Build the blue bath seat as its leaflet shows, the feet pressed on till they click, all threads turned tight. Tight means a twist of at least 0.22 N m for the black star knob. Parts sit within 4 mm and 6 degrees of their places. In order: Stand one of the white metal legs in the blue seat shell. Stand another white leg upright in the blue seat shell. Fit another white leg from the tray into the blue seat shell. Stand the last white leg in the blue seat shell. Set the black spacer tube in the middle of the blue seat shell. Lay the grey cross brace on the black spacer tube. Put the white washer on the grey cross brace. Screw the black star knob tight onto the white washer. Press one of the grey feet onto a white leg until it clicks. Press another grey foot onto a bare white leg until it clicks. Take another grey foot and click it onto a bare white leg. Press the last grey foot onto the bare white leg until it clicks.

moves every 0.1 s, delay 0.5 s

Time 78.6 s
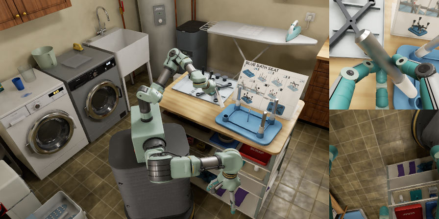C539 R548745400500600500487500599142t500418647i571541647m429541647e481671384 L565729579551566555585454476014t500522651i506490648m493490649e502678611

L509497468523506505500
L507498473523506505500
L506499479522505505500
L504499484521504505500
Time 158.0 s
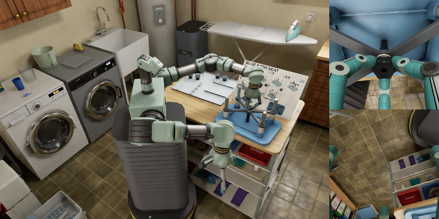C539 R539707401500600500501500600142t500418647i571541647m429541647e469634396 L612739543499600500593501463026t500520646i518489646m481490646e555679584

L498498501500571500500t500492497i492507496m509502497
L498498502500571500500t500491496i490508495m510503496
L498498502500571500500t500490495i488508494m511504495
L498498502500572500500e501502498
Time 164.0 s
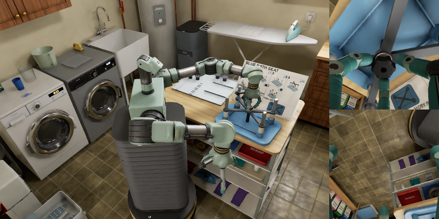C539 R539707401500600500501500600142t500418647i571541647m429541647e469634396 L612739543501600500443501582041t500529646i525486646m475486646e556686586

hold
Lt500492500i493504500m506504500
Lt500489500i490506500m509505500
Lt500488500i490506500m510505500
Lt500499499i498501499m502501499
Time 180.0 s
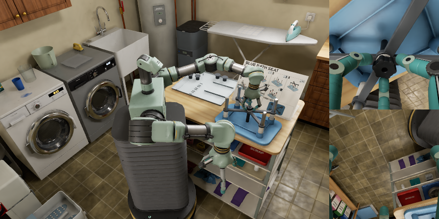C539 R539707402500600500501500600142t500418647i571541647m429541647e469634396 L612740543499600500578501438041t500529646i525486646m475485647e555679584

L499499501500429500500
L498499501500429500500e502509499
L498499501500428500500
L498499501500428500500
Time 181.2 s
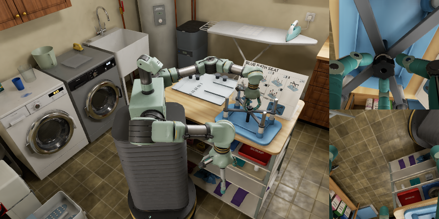C539 R539707402500600500501500600142t500418647i571541647m429541647e469634396 L612740543500600499479501598041t500529646i525486646m475485647e556685586

hold
hold
L499498501t500492500i493504500m507505500
Lt500489500i490505500m510506500
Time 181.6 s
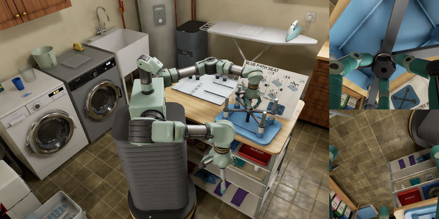C539 R539707401500600500501500600142t500418647i571541647m429541647e469634396 L612740543501600500443501582041t500529646i525486646m475485647e556686586

Lt500489500i490505500m510506500
Lt500500499i497501498m503502498
Lt500496497i492505495m508505495
Lt500491494i486508491m514508491
L498499502500507500500t500489495i485509492m515509492
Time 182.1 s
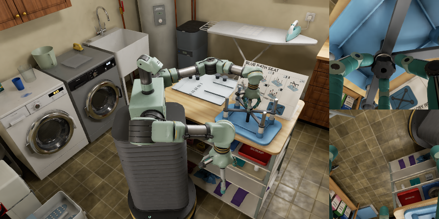C539 R539707401500600500501500600142t500418647i571541647m429541647e469634396 L612740543501600500443501582034t500524646i522488647m478488647e556686587

L498498502500521500500
L498498502500538500500i486508493
L499498502500553500500
L499498502500563500500
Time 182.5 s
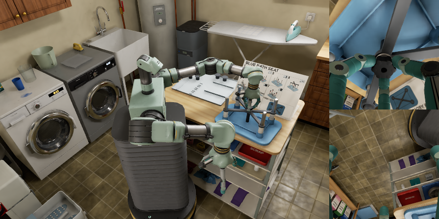C539 R539707401500600500501500600142t500418647i571541647m429541647e469634396 L612740543501600500443501582027t500521646i520489646m482490646e556686586

L499498502500569500500
L499498502499571500500
L499499502499572500500
L499499501499572500500
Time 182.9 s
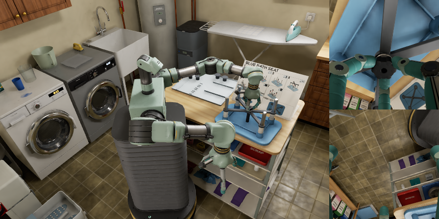C539 R539707401500600500501500600142t500418647i571541647m429541647e469634396 L612740543500600499465501594026t500520645i519489646m482490646e556685586

L498499501500572499500
L498499501500571499500
L498499501500571499500t500492497i489509494m513506494
L499499502500571500500t500493497i490508495m512505494
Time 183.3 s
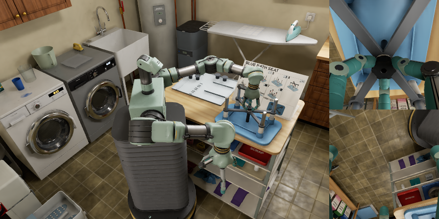C539 R539707401500600500501500600142t500418647i571541647m429541647e469634396 L612740543499600499547501588026t500520645i518489646m482490646e556683586

L499499502500572500500t500494498i491507496m511504495e501500494
L499499502500572500500i492506496
L498499502500572500500t500494497i491507495
L498500502500572500500t500492496i490508494m513505494
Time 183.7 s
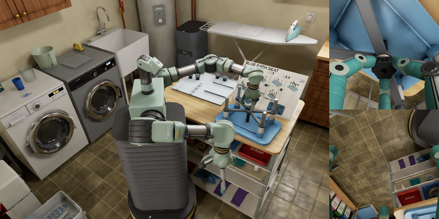C539 R539707401500600500501500600142t500418647i571541647m429541647e469634396 L612740543499600499592501538026t500520645i518489646m482491646e555681585

L498500502500572500500t500490496i488509494m515506493
L499499501500572500500t500490496
L499499501500571500500i488509494
L499500501500571500500
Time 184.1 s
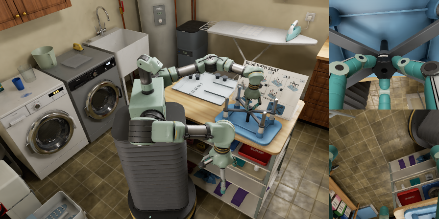C539 R539707401500600500501500600142t500418647i571541647m429541647e469634396 L612740543499600500592501461026t500521646i518489646m481490646e555680584

L498500502500572500500t500494497i492506496m510503495
L498500502500572500500t500492497i491507495m512504495
L498500502500572500500t500491496i489508494m513504494
L498500502500567500500t500489495i487509493m515505493
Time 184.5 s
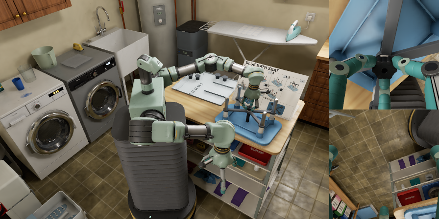C539 R539707401500600500501500600142t500418647i571541647m429541647e469634396 L612740543499600501537501407026t500521645i519490646m482491646e555679584

L498500502500560500500
L498500502500550500500t500490496
L498500502500540500500i488510493
L498500502500532500500
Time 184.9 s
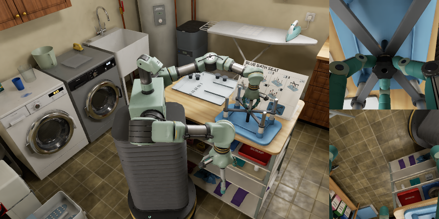C539 R539707401500600500501500600142t500418647i571541647m429541647e469634396 L612741543500600501460501408026t500521645i519490646m482491646e555677584

L498500502500528500500
L498500502500526500500i490511494m517504493
L499500502500526500500
L499500502500522500500
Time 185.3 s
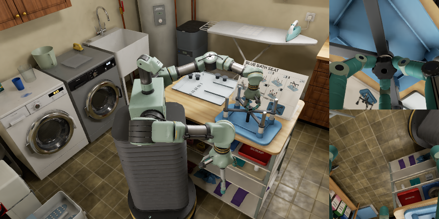C539 R539707401500600500501500600142t500418647i571541647m429541647e469634396 L612741543501600501411501455026t500521645i518489645m481491646e554676584

Li491513494m518502493
hold
L499500503500503500500i492514494m519500493
hold
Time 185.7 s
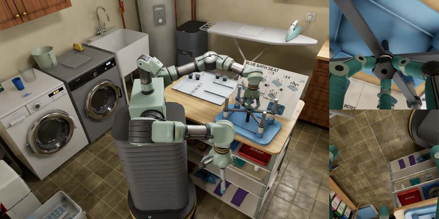C539 R539707401500600500501500600142t500418647i571541647m429541647e469634396 L612741543501600501401501483026t500521645i517488645m480492646e554675584

Li493515494m520500492
Lt500492497i493508496m513504495
Lt500497499i498504499m505500499
Lt500501500i501500500m499500500
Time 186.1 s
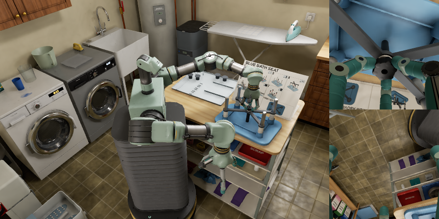C539 R538707401500600500501500600142t500418647i571541647m429541647e469634396 L612741542501600501400501494026t500521645i516488645m480493646e554675584

Lt500502500i502499500m499499500
Lt500503500i503499500m498498500
Lt500503500i503499500m497497500
Li503499500
hold
L498498500500498500500
L498498500500487500500
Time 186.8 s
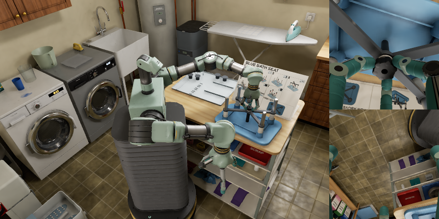C539 R539707401500600500501500600142t500418647i571541647m429541647e469634396 L612741543501600501400501495031t500524646i518486646m478493646e554675584

L498498501500473500500t500501500i502500500m499498500
L499498501500457500500m500497500
L499498501500445500500t500502501i503500501
L499498501500438500500m500498501
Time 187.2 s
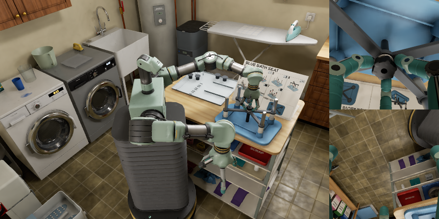C539 R539707402500600500501500600142t500418647i571541647m429541647e469634396 L612741543501600501400501496037t500526646i521485646m475490646e554676584

L498498501500435500500
L498498501500434499500m500499500
L498498501500434499500m500499500e502507498
L498498501500434499500
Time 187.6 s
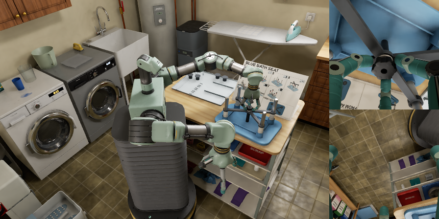C539 R539707401500600500501500600142t500418647i571541647m429541647e469634396 L612741543501600501404501472039t500527646i523485646m475488646e554676584

L499498501500434500500
L499498501500434500500
L499498501500435500500
L498498501500441500500
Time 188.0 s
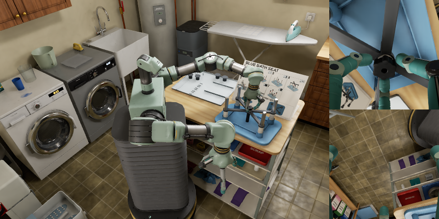C539 R539707401500600500501500600142t500418647i571541647m429541647e469634396 L612740543500600501444501417041t500529647i524485646m475486647e555676583

L498498501500450500500
L498498502500467499500
L498499501500482499500
hold
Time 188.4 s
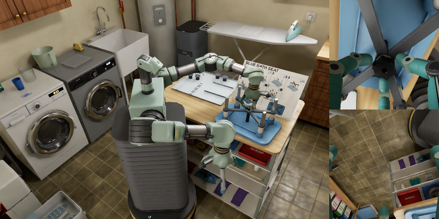C539 R539707402500600500501500600142t500418647i571541647m429541647e469634396 L612740543499600501513501401041t500529647i524485646m475486647e555678583

L499499501
hold
hold
Lt500491500i493505500m508504500
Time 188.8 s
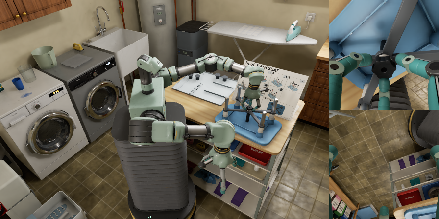C539 R539707401500600500501500600142t500418647i571541647m429541647e469634396 L612740543499600501566501425041t500529647i524485646m475486647e555678583

Lt500488500i490506500m511506500
Lt500488500i490506500m511506500
Lt500497498i497502498m504502498
Lt500493495i492505494m509506493
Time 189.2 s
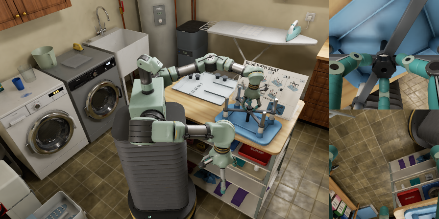C539 R539707401500600500501500600142t500418647i571541647m429541647e469634396 L612740543499600501570501429041t500529647i524485646m475486647e555678584

Lt500488493i486509491m515509490
Lt500487494m515509491
L498498501500502500500
L498498501500506500500
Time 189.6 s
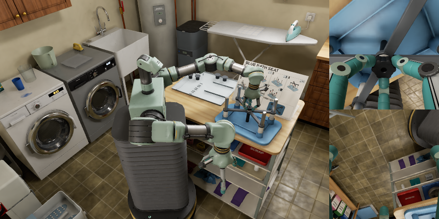C539 R539707401500600500501500600142t500418647i571541647m429541647e469634396 L612740543499600501570501429027t500521648i519489648m481489648e555678584

L498499501500513500500
L498500501500519500500
L498500501500523500500
L498500501500521500500
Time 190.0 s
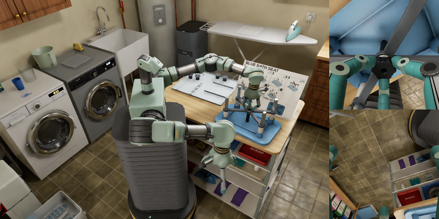C539 R539707402500600500501500600142t500418647i571541647m429541647e469634396 L612740543499600501570501429026t500521646i518490646m482489646e555679584

Lt500488495i490512494m517505493
Li492514494m519503493
hold
Li494516494m520501492
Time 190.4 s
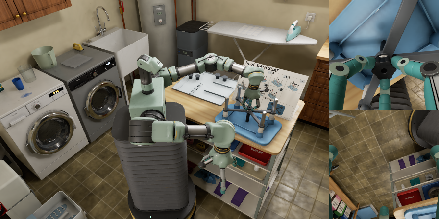C539 R539707402500600500501500600142t500418647i571541647m429541647e469634396 L612740543499600501560501420026t500521646i516488645m481491646e555678584

L497500501500502501500
Li495517494m521500492
hold
Li495518494m522499492
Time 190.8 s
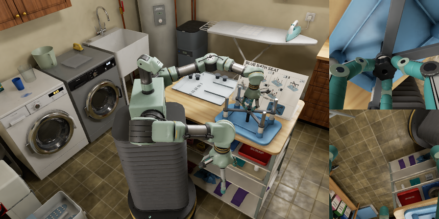C539 R539707402500600500501500600142t500418647i571541647m429541647e469634396 L613740543500600501548501412026t500521646i514486645m478493646e555678584

L497500501500500500500t500491496i493510495m514504494
L497500501500494500500t500497499i498505499m506500499
L497500501500488500500t500501500i501500500m499500500
L498499500500488500500t500502500i502499500m498499500
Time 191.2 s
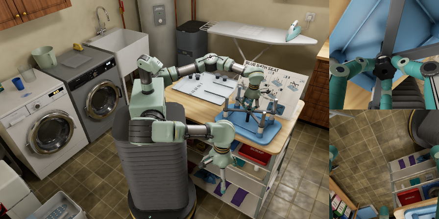C539 R539707401500600500501500600142t500418647i571541647m429541647e469634396 L613740543499600501548501412026t500521646i515487645m479493646e555678583

L498498500t500503500i503498500m497498500
Lt500504500i503498500m496498500
L498495501t500512500i513494500m491492500
L498486502t500512500i513496501m492492500
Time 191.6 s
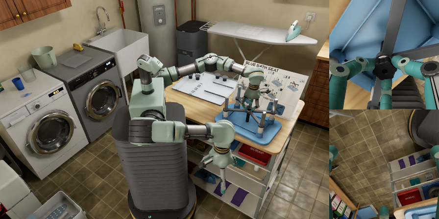C539 R539707402500600500501500600142t500418647i571541647m429541647e469634396 L613740543499600501551501414027t500522646i515487645m479493646e555678583

L498474504500499500500m494493500
L495461510500496499500
L490453518500493500500i502500500m499498500
L484450530500489500500
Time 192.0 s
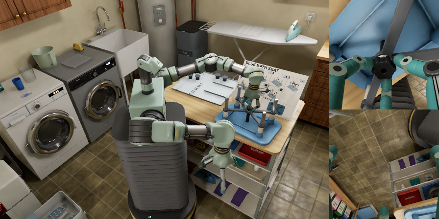C539 R539707401500600500501500600142t500418647i571541647m429541647e469634396 L612740543499600501558501419036t500526647i519485646m475491646e555678583

L478452541500484500500i501500500
L473461551500480500500
L469471559500478500500e476486558
L467481563500477500500
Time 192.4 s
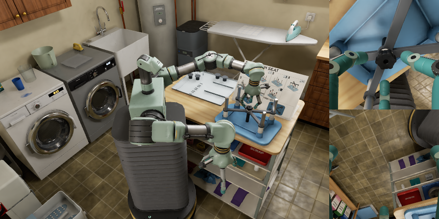C539 R539707401500600500501500600142t500418647i571541647m429541647e469634396 L612732544499600501560501420057t500537647i531481646m468483646e554675583

L466489565500478500500
L466495566500479500500
L466500566500481500500
L466503566500482500500
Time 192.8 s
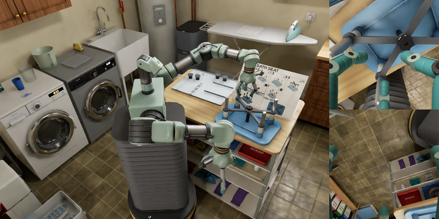C539 R538707402500600500501500600142t500418647i571541647m429541647e469634396 L605718557499600501573501431058t500537647i531482646m468482646e549665595

L466505565500482501500
L466507565500482501500
L466510565500483501500
L466512565500484500500
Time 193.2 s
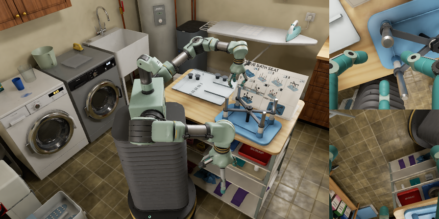C539 R539707402500600500501500600142t500418647i571541647m429541647e469634396 L594715577500600500587501451058t500537647i531481646m468482646e539663615

L467513564500484500500
L467515564500484500500
L467516563500484500500
L467517563501484500500
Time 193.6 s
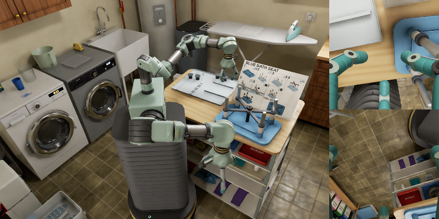C539 R538707402500600500501500600142t500418647i571541647m429541647e469634396 L583717598499600500595501470058t500537647i531481646m468482646e526665633

L467517563501484500500
L467519563501484501500
L467520562500484500500
L467521562500484500500
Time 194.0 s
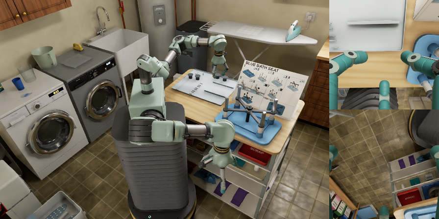C539 R538707402500600500501500600142t500418647i571541647m429541647e469634396 L573721618499600500599500487058t500537647i531481646m468482646e511671646

L468521561500484500500
L468523561500483500500
L468524561501482500500
L468525560501481500500
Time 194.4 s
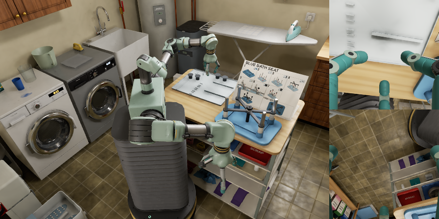C539 R538707402500600500501500600142t500418647i571541647m429541647e469634396 L561728641499600500600501507058t500537647i531481646m468482646e493681657

L468526560501480501500
L468527559500479500500
L469528558500478500500
L472528553501476500500
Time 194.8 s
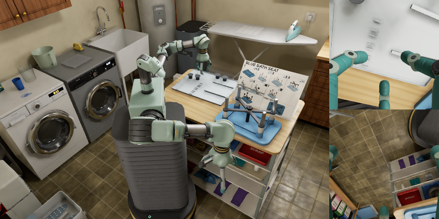C539 R538707402500600500501500600142t500418647i571541647m429541647e470634396 L551736661500600499597500526058t500537647i531481646m468482646e481690661

L475527546501476500500
L480524536501477500500
L484520527501479500500
L489514518501484500500
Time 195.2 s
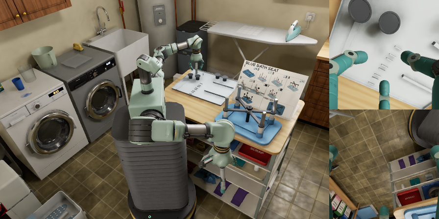C539 R539707402500600500501500600142t500418647i571541647m429541647e470634396 L542744678500600499590501544058t500537647i531481646m468482646e475695662

L493509511501489500500
L496504505500494500500
hold
hold
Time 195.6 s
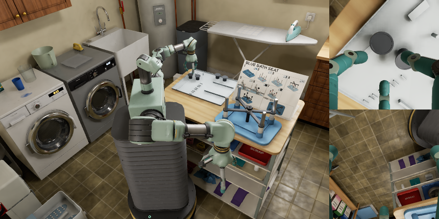C539 R539707402500600500501500600142t500418647i571541647m429541647e470634396 L534753692500600499575501566058t500537647i531481646m468482646e471699662

hold
hold
hold
L499498498
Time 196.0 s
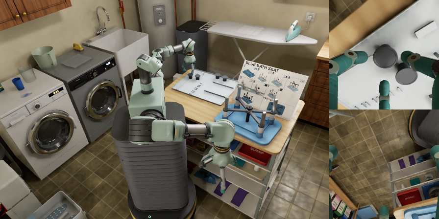C539 R539707402500600500501500600142t500418647i571541647m429541647e470634396 L532756696500600499566501575058t500537647i531481646m468482646e471699662

L500497497
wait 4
L500507499
L501516499501500500500
L501525500
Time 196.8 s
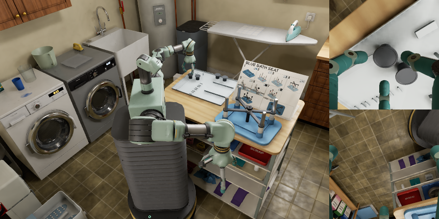C539 R539707402500600500501500600142t500418647i571541647m429541647e470634396 L532756696500600499566501575058t500537647i531481646m468482646e471699662

L500528500501500499500
L499526500
L499520499
L499512499
hold
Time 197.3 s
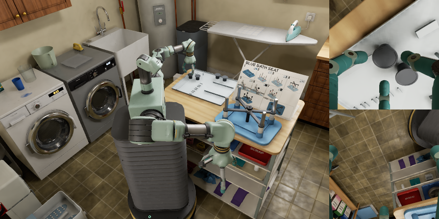C539 R539707402500600500501500600142t500418647i571541647m429541647e470634396 L532758696500600499566501575058t500537647i531481646m468482646e471699662

hold
hold
hold
Lt500495500i496503500m504502500
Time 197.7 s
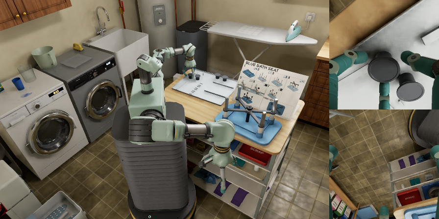C539 R539707402500600500501500600142t500418647i571541647m429541647e470634396 L532768696500600500566500575058t500537647i531481646m468482646e471700662

hold
Lt500495500m504502500
Lt500495500i496502500m504502500
Lt500495500i496502500m504502500
Lt500495500i496502500m504502500
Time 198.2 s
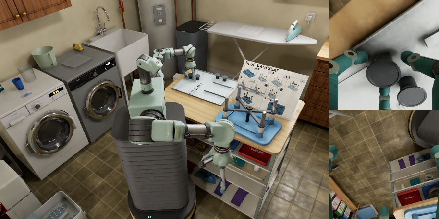C539 R539707402500600500501500600142t500418647i571541647m429541647e470634396 L533769696500600500566500575056t500536647i531482646m468482646e471700662

Lt500495500i496502500m504502500
Lt500495500i496502500m504502500
Lt500495500i496502500m504502500
Lt500495500i496502500m504502500
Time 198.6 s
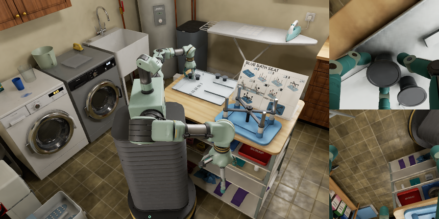C539 R539707402500600500501500600142t500418647i571541647m429541647e470634396 L533769696500600500566500575045t500530646i526485646m473485646e471700662

Lt500495500i496502500m504502500
Lt500501500i500501500m504502500
Lt500483491i478513487m522513488
Lt500466477i460524465m539523466
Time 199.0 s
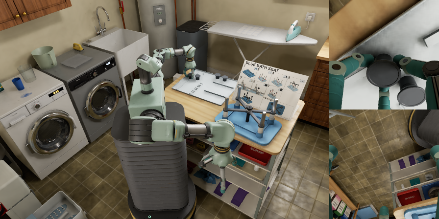C539 R539707402500600500501500600142t500418647i571541647m429541647e470634396 L533769696500600500566500575034t500523646i522487646m478487646e471700662

Lt500457464i452527445m547527445
Lt500458465i453527446m546526446
L499492499t500460467i454528447m546526447
L499482499t500461469
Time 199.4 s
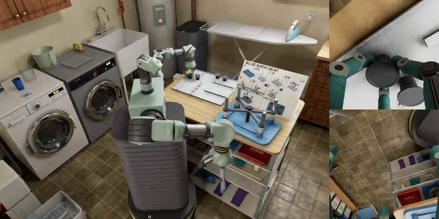C539 R539707402500600500501500600142t500418647i571541647m429541647e470634396 L533769696500600500566500575026t500520646i519489646m481489646e471700662

L500473497
L500468493
L504467482
L508470467
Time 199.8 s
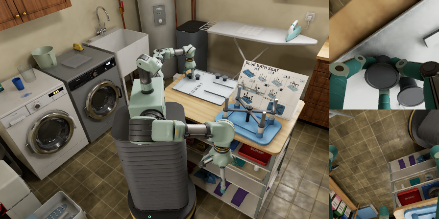C539 R539707402500600500501500600142t500418647i571541647m429541647e470634396 L532768696500600500566500575023t500517644i517488645m482490645e471700662

L512472452
L515473442
L517473436
L518474433
